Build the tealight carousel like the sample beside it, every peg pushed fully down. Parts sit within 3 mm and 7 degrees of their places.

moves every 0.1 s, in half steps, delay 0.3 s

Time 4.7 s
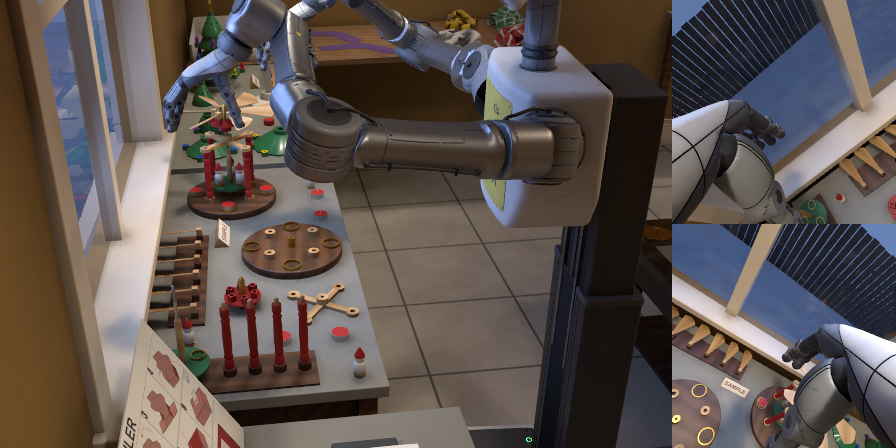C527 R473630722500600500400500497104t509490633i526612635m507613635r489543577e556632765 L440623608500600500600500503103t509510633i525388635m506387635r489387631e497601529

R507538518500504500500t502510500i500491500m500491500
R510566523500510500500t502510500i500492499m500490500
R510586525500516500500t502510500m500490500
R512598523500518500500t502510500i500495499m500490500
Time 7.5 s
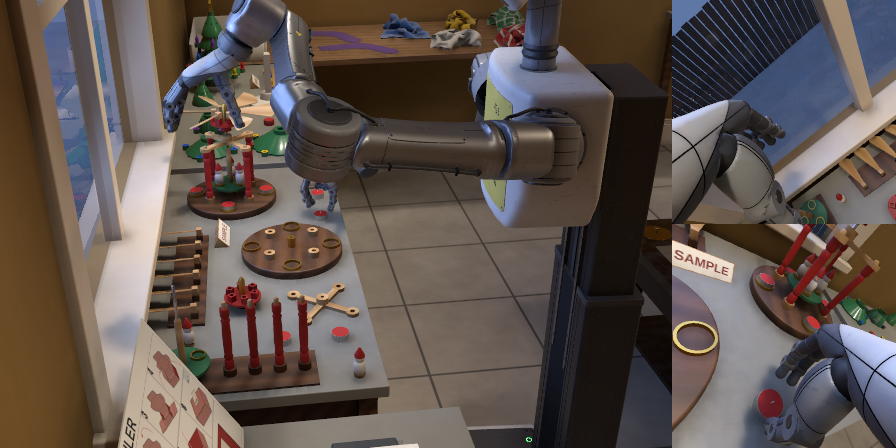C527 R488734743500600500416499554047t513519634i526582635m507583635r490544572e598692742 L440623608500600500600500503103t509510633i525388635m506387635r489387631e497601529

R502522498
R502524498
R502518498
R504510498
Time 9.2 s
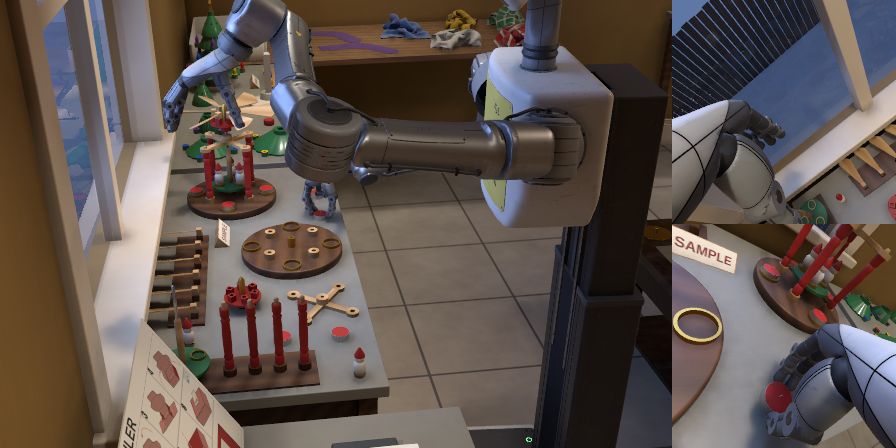C527 R488740744500600500416500554033t514524634i526574636m507574635r490544572e598694740 L440623608500600500600500503103t509510633i525388635m506387635r489387631e497601529

R502496498t501509498
R500486496t501508498i499495499m500496499r500500497e491494509
R495476490t500508498r500500497e485492509
R482470475t500508499i500494499m500495499r500500497
R467468456t500508499r500500497
R452466437t500509498r500500497 L502500496
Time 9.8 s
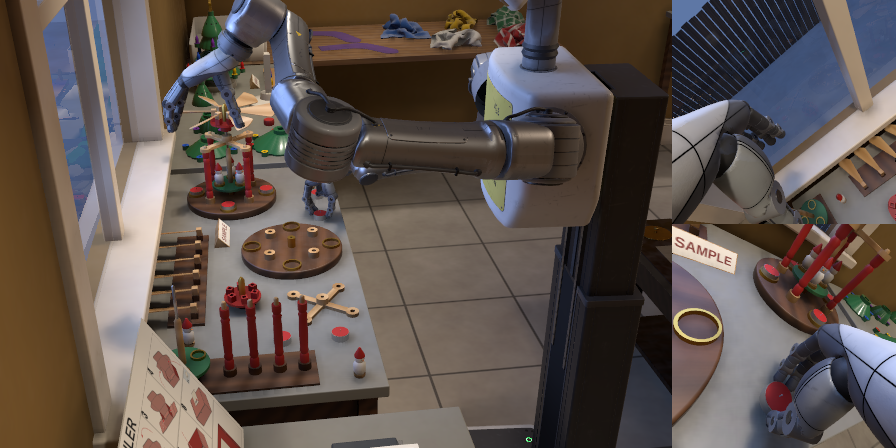C527 R488739743500600500416500554032t515526634i525574635m507574635r490544568e598693741 L440623608500600500600500503103t509510633i525388635m506387635r489387631e497602529

R443464426t501510498r500501497
R441470424t501511498i499495499r500501497
R445482430t501512498i499494499m500495498
R458498447t501512498r499501498
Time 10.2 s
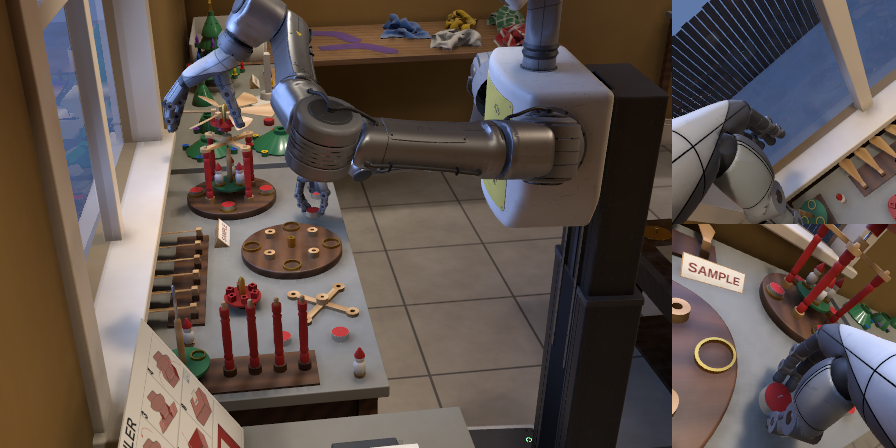C527 R482733736500600500416500554031t514525634i526573635m507573635r490544564e590695740 L440623608500600500600500503103t509510633i525388635m506387635r489387631e497601529

R476510466t501512498
R491510483t501512497r500502499
R497504492t501512497
Rt501511497
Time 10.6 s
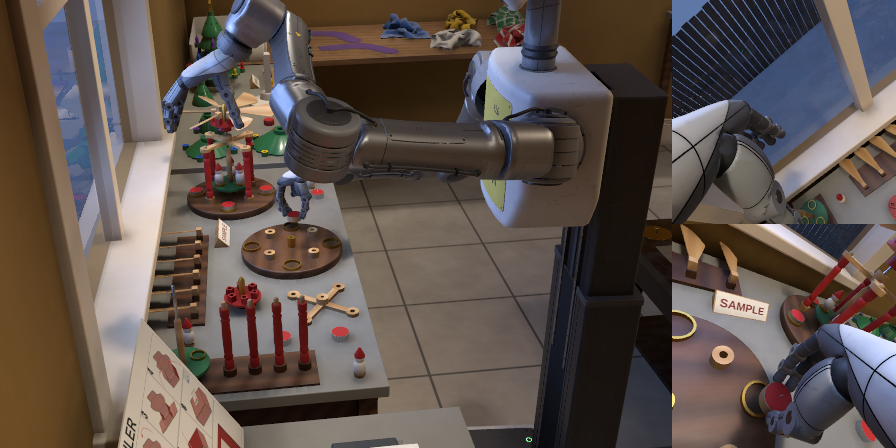C527 R471730722500600501416500554031t515526634i526573636m507573635r489545561e576699734 L440623608500600500600500503103t509510633i525388635m506387635r489387631e497601529

Rt501511497
Rt501511497
Rt501511498
Rt501511498
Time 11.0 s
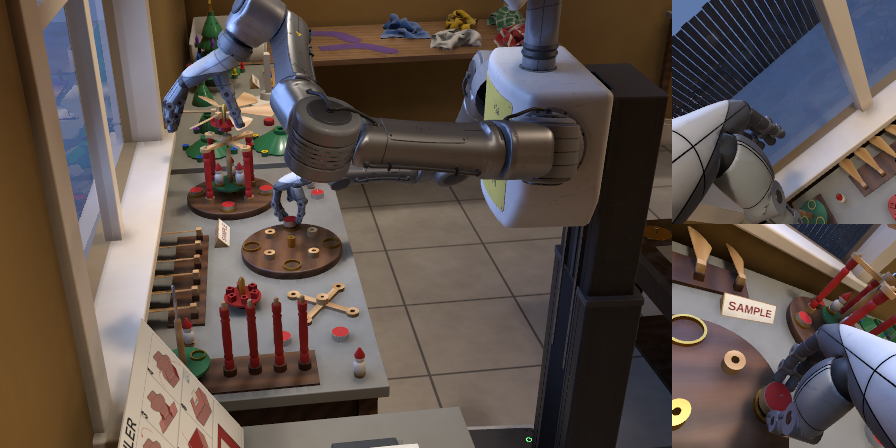C527 R469732720500600500416500554031t515526634i526573636m507573635r489547560e574700732 L440623608500600500600500503103t509510633i525388635m506387635r489387631e497601529

Rt501511498
R504496498t501512498
R504494498t501512498
Rt501511498
